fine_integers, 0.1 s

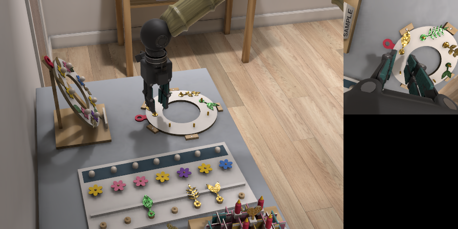R 781 -343 68, 0 -1 -100, -85 -52 0, 30. Camera 617 842 961, 8 -78 -62, -99 -11 1
78084,-34304,6830,27361,-15310,72,3024

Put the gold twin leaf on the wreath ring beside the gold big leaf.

76626,-31696,9180,27299,-15429,63,3024
